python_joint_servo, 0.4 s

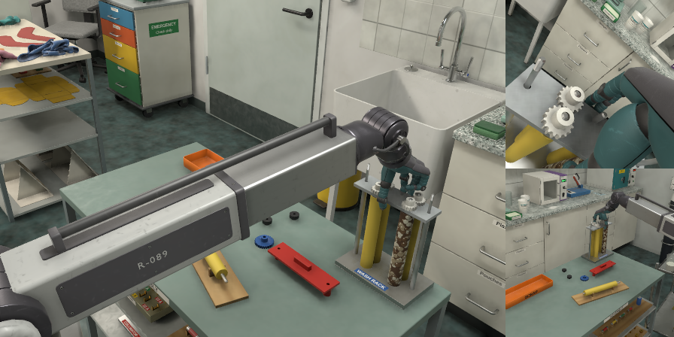R joints -9 97 213 5 -61 -7, 830 156 223, 0 0 -100, 96 27 0, 72, tips 15 4 122, 23 91 123, 7 91 122, -9 31 79, -19 32 71. Torso joints 687. Base. Camera 147 -568 818, 37 79 -49, 91 -41 2
arm.servo_j([-0.159, 1.697, 0.213, 0.085, -1.057, -0.131])
arm.gripper.move(0.072)
arm.move_thumb(0.015, 0.004, 0.122)
arm.move_index(0.023, 0.091, 0.123)
arm.move_middle(0.007, 0.091, 0.122)
arm.move_ring(-0.009, 0.031, 0.079)
arm.move_little(-0.019, 0.032, 0.071)
torso.move(0.687)
base.move(0.000, 0.000, 0.000)

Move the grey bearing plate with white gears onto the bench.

arm.servo_j([-0.158, 1.697, 0.212, 0.091, -1.058, -0.142])
arm.gripper.move(0.059)
arm.move_thumb(0.015, 0.009, 0.122)
arm.move_index(0.023, 0.081, 0.123)
arm.move_middle(0.007, 0.083, 0.122)
arm.move_ring(-0.009, 0.031, 0.078)
arm.move_little(-0.018, 0.033, 0.071)
